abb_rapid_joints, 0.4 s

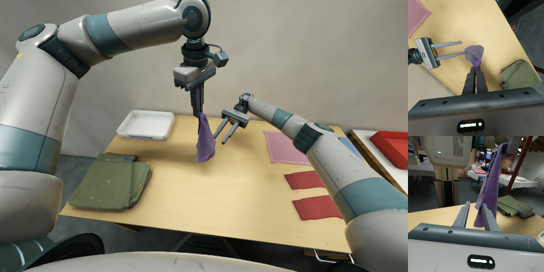R joints 69 18 -77 57 -35 108 -101, 531 -27 1015, -84 51 -21, 52 86 1, 36. L joints 103 25 -80 110 106 -100 -35, 513 62 1168, 0 0 -100, -84 54 0, 4. Torso joints 749. Base. Head 5 48. Camera 135 6 1472, 66 6 -75, 9 -100 0
T_ROB_R: MoveAbsJ [68.7,17.9,-77.3,57.5,-35.3,108.3,-101.1], vmax, fine, tool0;
T_ROB_R: g_MoveTo 36.1;
T_ROB_L: MoveAbsJ [102.9,24.7,-79.9,109.6,106.3,-100.4,-35.3], vmax, fine, tool0;
T_ROB_L: g_MoveTo 4.1;
Set_torso [749.0];
Set_base [0.0,0.0,0.0];
Set_head [5.1,48.0];

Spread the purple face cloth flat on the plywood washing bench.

T_ROB_R: MoveAbsJ [67.2,19.0,-77.1,63.0,-35.5,104.4,-99.1], vmax, fine, tool0;
T_ROB_L: MoveAbsJ [102.9,24.7,-79.9,109.5,106.3,-100.5,-35.5], vmax, fine, tool0;
T_ROB_L: g_MoveTo 1.1;
